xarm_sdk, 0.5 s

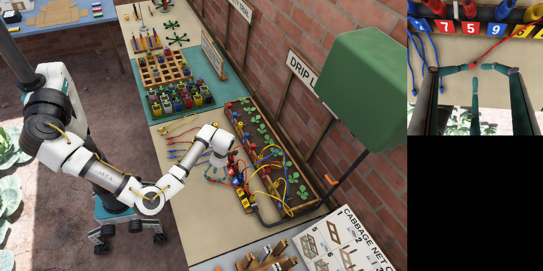R 583 -176 63, -10 2 -99, -30 -95 1, 34, tips 0 -24 199, 20 11 199, -20 12 200. Base. Camera 436 -760 1156, 10 61 -79, 98 -18 -1
arm.set_servo_cartesian([583.5, -176.1, 62.7, 179.2, 5.8, -17.7])
arm.set_gripper_position(164)
arm.move_thumb(0.0, -23.9, 199.0)
arm.move_index(19.9, 11.0, 198.9)
arm.move_middle(-20.0, 11.6, 199.6)
base.move(0.0, 0.0, 0.0)

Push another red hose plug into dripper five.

arm.set_servo_cartesian([582.5, -176.4, 49.4, 179.2, 5.8, -17.7])
arm.set_gripper_position(165)
arm.move_index(20.2, 11.2, 199.0)
arm.move_middle(-20.3, 11.7, 199.7)
base.move(-0.1, -0.1, 0.0)
